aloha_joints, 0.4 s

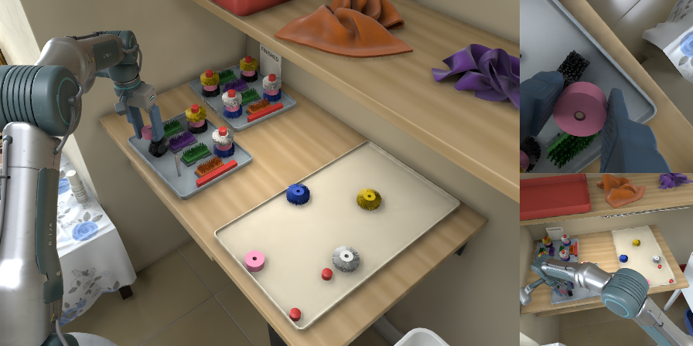R joints -50 42 71 -2 67 20, 460 501 69, 2 -2 -100, -52 85 -3, 40. Torso joints 25. Base. Camera 155 -412 816, 43 57 -70, 79 -61 -1
[-0.874, 0.728, 1.245, -0.036, 1.169, 0.343, 0.44, 0.025, 0.000, 0.000, 0.000]

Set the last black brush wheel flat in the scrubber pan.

[-0.859, 0.693, 1.210, 0.008, 1.237, 0.306, 0.33, 0.025, 0.000, 0.000, 0.000]
